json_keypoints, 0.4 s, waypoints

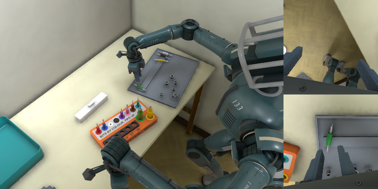R 523 -283 96, -16 2 -99, -9 -100 0, 29. L 490 351 251, 0 0 -100, 26 -97 0, 110. Base. Camera 384 666 1060, 8 -65 -76, -99 -13 1
{"right": {"points": [542.7, -285.2, 213.9, 525.0, -259.1, 95.6, 520.8, -307.5, 95.5]}, "left": {"points": [490.0, 351.4, 371.1, 506.6, 288.6, 251.1, 473.0, 414.2, 251.1]}, "base": [0.0, 0.0, 0.000]}

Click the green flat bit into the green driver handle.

{"right": {"points": [571.7, -306.8, 163.6, 530.5, -260.8, 57.9, 509.6, -304.6, 58.1]}, "left": {"points": [489.9, 351.5, 371.1, 506.4, 288.6, 251.1, 472.9, 414.2, 251.1]}}
